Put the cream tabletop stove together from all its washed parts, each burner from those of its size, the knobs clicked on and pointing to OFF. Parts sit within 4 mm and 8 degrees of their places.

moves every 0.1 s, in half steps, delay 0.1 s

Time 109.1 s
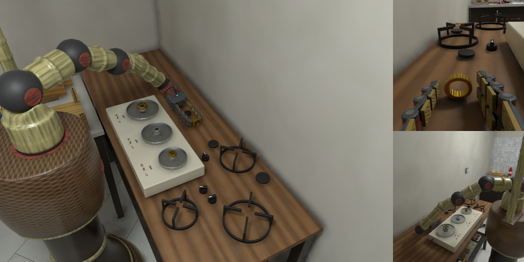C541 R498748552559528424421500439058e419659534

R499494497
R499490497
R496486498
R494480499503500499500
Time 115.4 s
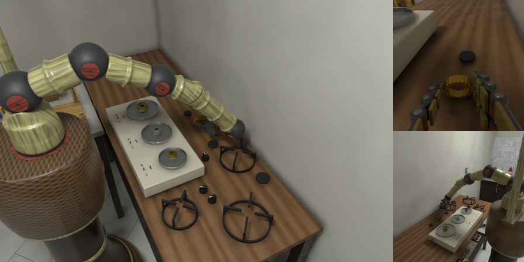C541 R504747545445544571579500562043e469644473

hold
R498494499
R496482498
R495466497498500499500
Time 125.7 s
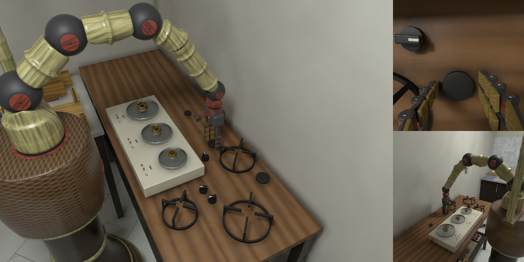C541 R521750513501600500455500589062e460598484

hold
hold
hold
hold
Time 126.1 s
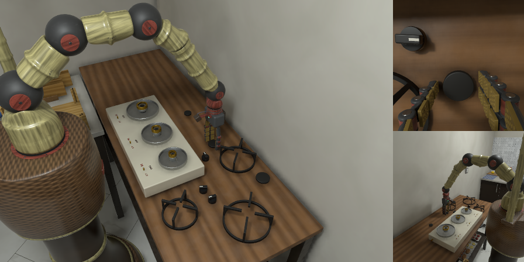C541 R522750513500600500455500589060e461598484

hold
hold
hold
hold
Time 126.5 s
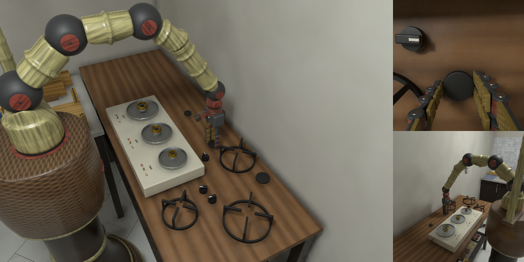C541 R522750513500600500455500589046e460598484

hold
R497482496
R496460498
R485432499
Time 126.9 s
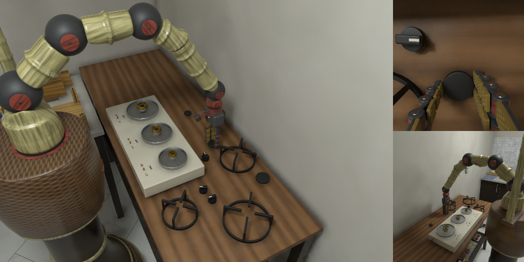C541 R521749513500600500455500589046e460597484

R462412498
R439410499
R417422498
R401442499
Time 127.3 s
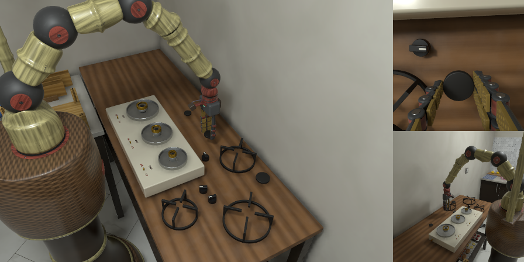C541 R515733513501600500455500589046e452582482

R396454499
R392466499
R389472499
R387478498
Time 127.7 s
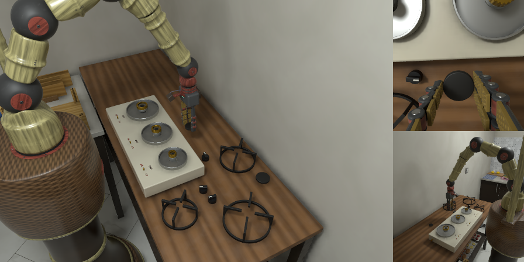C541 R493723513501600500455500589046e439567482

R386480498
R394484498
R408490498
R433498498
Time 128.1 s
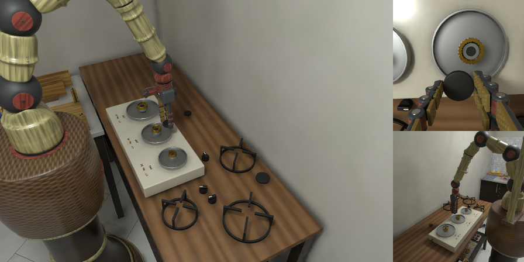C541 R469719514501600500455501589046e426558483

R458506498
R480506499
R492502498
hold
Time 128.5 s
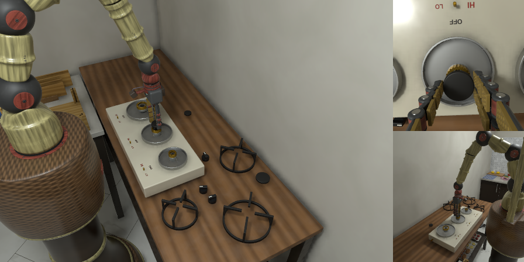C541 R459720514501600500455500589046e422557484

hold
hold
hold
hold
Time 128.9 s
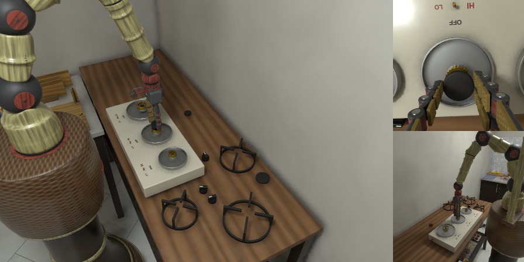C541 R459720514500600500455500589046e422557484

R497496496
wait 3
R497500496
R496502495
R496506495
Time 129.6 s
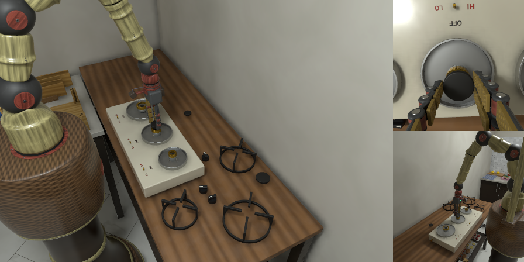C541 R458720513500600500455500589046e422557484

R496506495
R497508496
R499506497
R499506497
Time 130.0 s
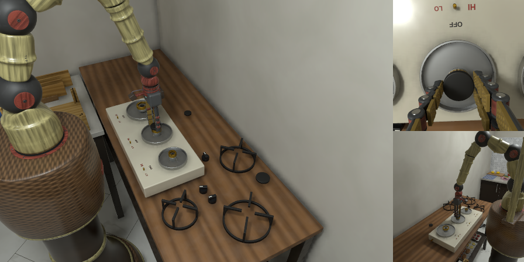C541 R458723513500600500455500589046e423558484

R499506497
R499506497
R499496497
hold
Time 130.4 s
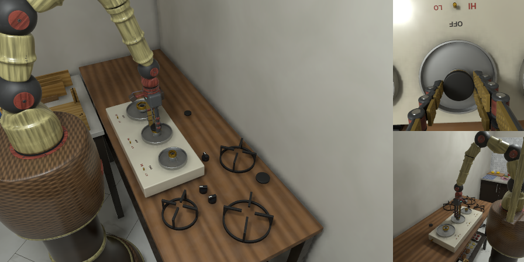C541 R458724513500600500455500589046e423559485

hold
hold
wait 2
R498496499500500500515
hold
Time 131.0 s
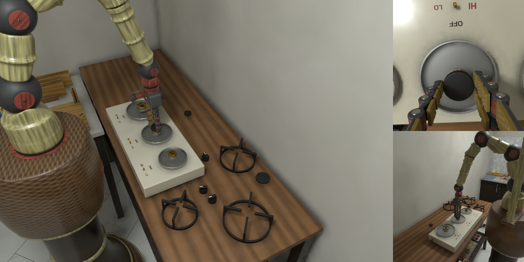C541 R458724513500600500455500589046e423559485

hold
hold
hold
hold
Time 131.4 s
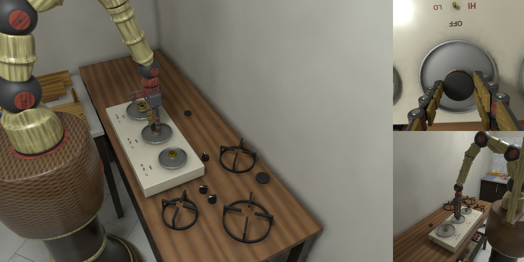C541 R458724513500600500455500589048e423559485

hold
hold
R499492497
R499476497
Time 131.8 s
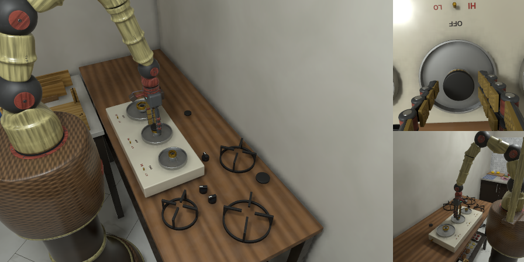C541 R458724513500600500455500589061e423559485

R506460494501500498511
R525454484
R547462471
R576478464
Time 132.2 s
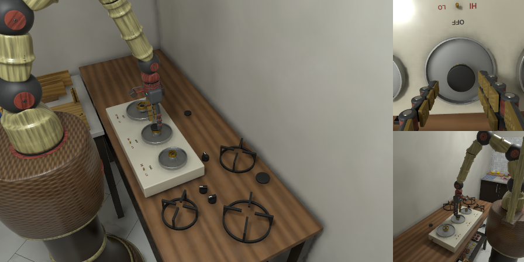C541 R460717512501600500455500589061e421555481

R592492456
R597502455
R595506454
R594508453
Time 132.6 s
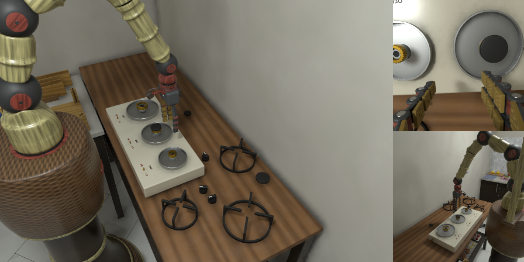C541 R479715503500600501455500589072e430556475

R594512453
R594514453
R595514454
R595514454
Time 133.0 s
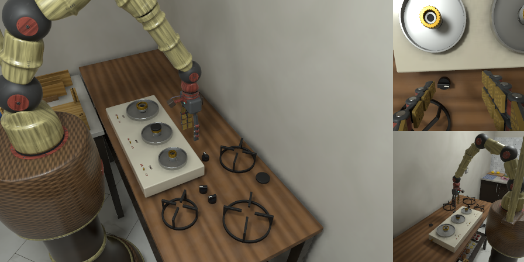C541 R500718494500600501455500589072e442563470

R595514454500500500500
R593514454
R594514455
R594514453
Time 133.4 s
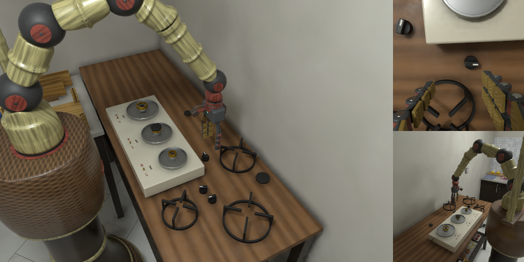C541 R521722484499600501455499589072e454573465

R594514453
R594514453
R594514455
R594514455
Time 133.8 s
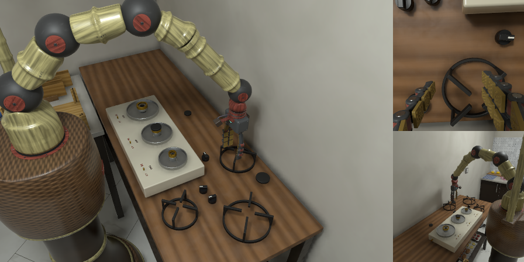C541 R542725474499600501455499589072e464586459

R592516456
R586524458
R574536465
R552558476
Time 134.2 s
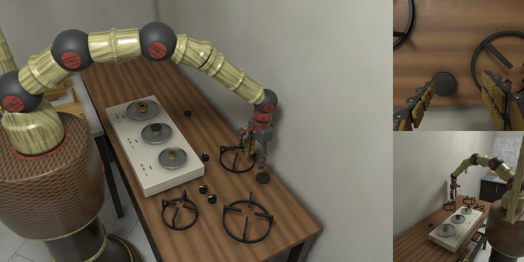C541 R562730465499600501455499589072e474603454

R527568487
R509564496
R500548500
R495534502
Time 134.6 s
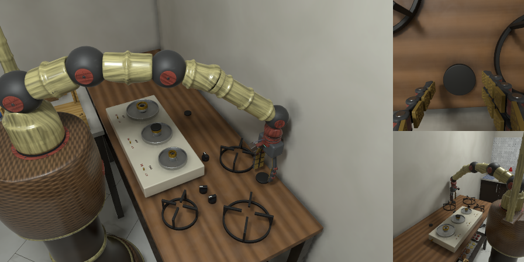C541 R571744461499600501455499589072e479621452

R495522502
R497510501
R497500501
hold
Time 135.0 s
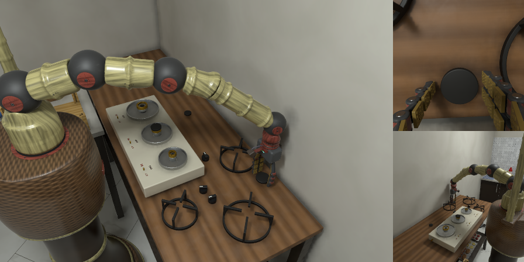C541 R570750461500600500455500589072e480626452

hold
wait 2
R497494501
R496494503
hold
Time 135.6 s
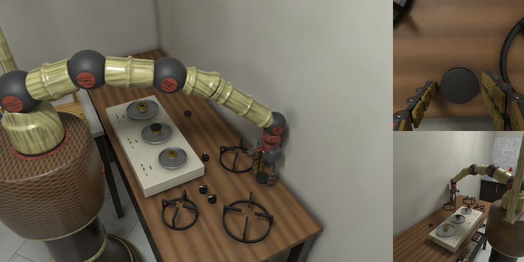C541 R571750461500600500455500589072e479626452

hold
hold
R496498500500500500496
R494500499500500500472
hold
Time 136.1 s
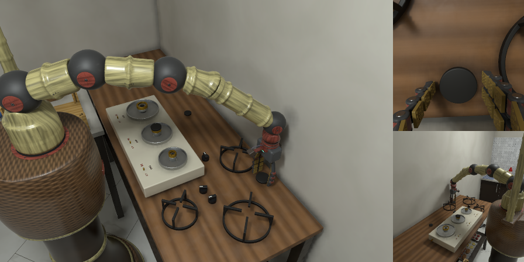C541 R570750461500600500455500589072e479626452

hold
R498494499
hold
hold
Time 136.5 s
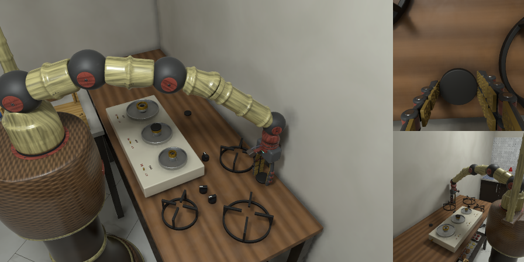C541 R570750461500600500455500589057e479626452

hold
hold
R496492500
R496476500
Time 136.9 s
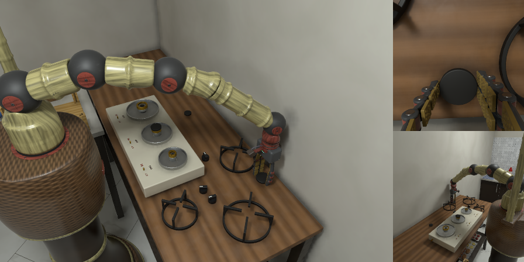C541 R570750461500600500455500589056e479626452

R495452502
R487424507
R475410514
R454422530
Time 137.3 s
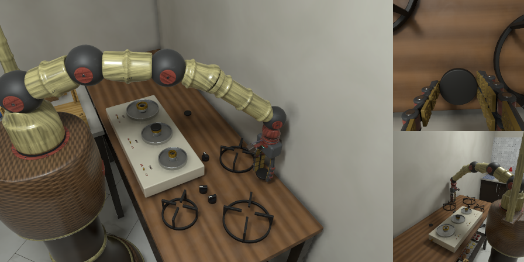C541 R569742462500600500455500589056e478617452

R435448545
R420472557
R414482563
R410486565
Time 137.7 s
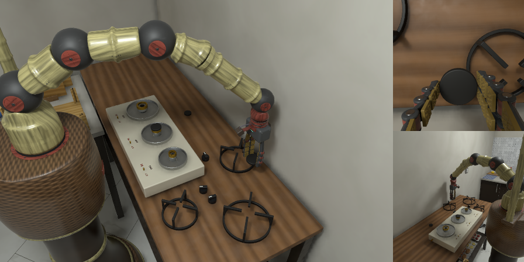C541 R557730470501600500455500589056e471598457

R410486563
R409484560
R411484561
R411484561
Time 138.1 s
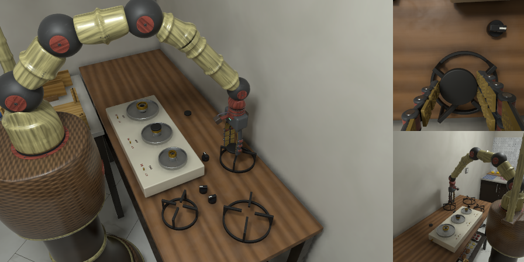C541 R538728484501600500455500589056e462586465

R411486561
R411486561
R411486561
R411486561
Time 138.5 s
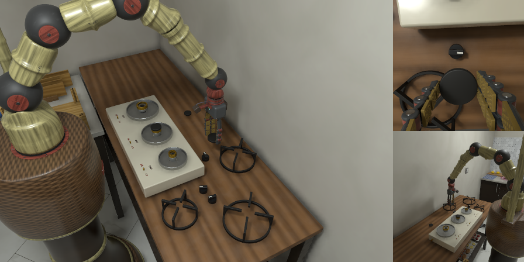C541 R519725498501600500455500589056e453577473

R411486559
R413484560
R413484560
R412484562
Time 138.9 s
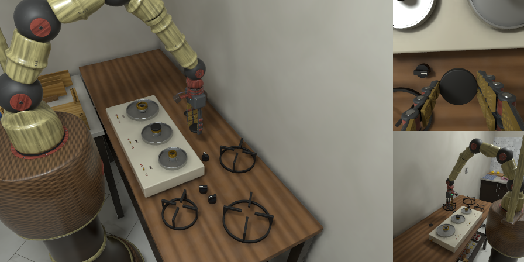C541 R500723512501600500455500589056e442570481

R411486561
R411486559
R411486559
R413486560
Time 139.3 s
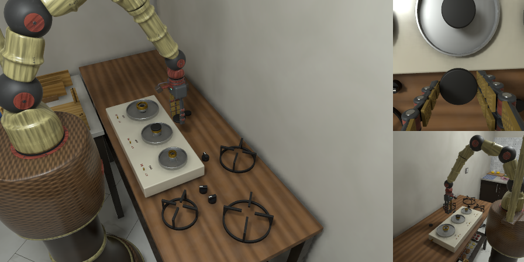C541 R480721526501600500455500589056e432565489

R412486562
R412486562
R412488562
R413488560
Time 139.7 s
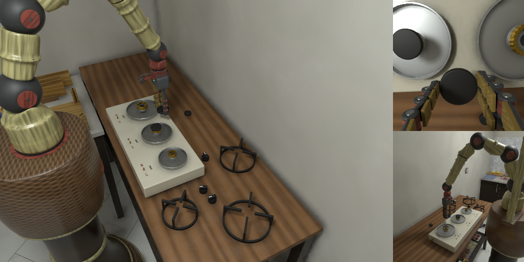C541 R461719540501600500455500589056e420562496

R414490558
R423494554
R437498546
R456504531
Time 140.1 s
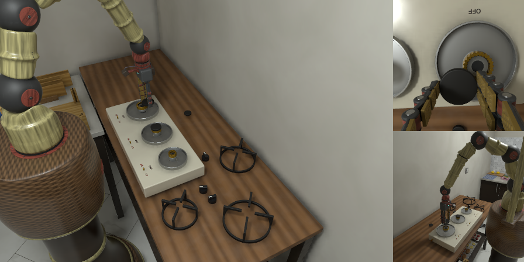C541 R443718553501600500455500589056e410561503

R475506516
R490502506
R497498501500500500500
hold
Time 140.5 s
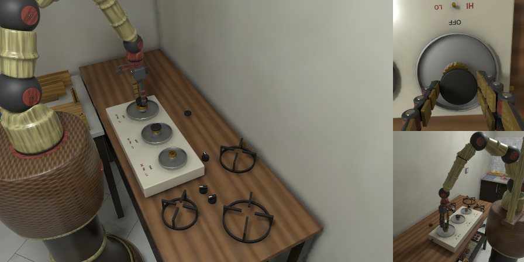C541 R437719558500600500455500589056e407562506

hold
hold
hold
R500496496
hold
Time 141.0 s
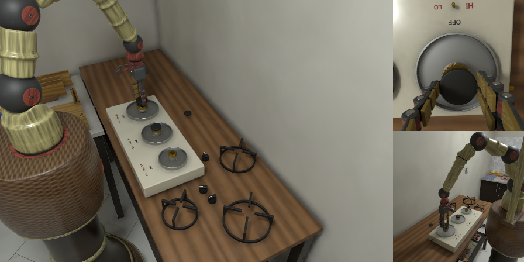C541 R436719558500600500455500589056e407563506

hold
hold
R497498496
R497500494
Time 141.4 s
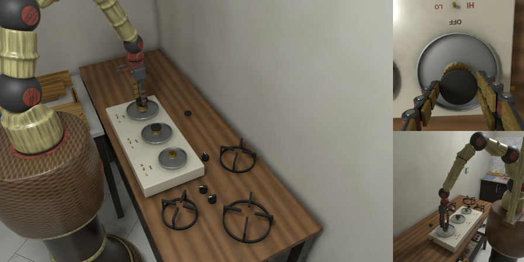C541 R437720558500600500455500589056e407563506

R495504493
R496504495
R496506495
R497506496
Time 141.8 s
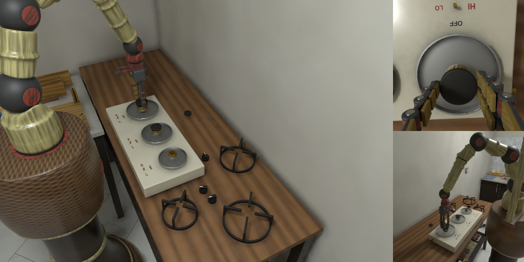C541 R436721557500600500455500589056e407563507

R499506497
R499504497
R499506497
R499506497
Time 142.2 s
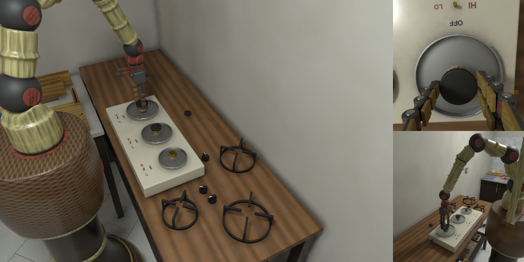C541 R436724557500600500455500589056e408565508

R499506497
R497496496
hold
hold
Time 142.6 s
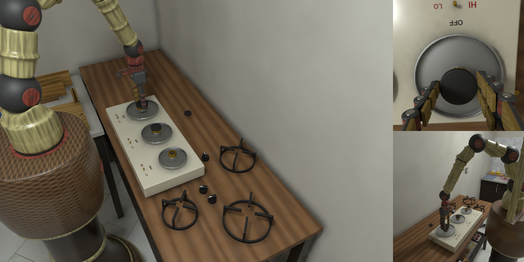C541 R436724557500600500455500589056e408565508

hold
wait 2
R499496497500500500515
hold
hold
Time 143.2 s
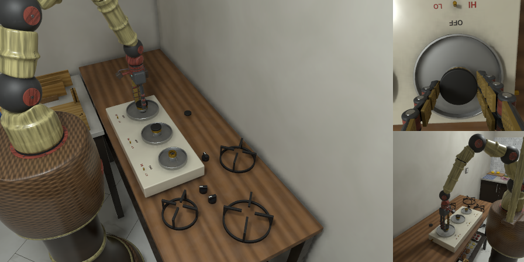C541 R436724557500600500455500589056e408565508

hold
hold
hold
hold
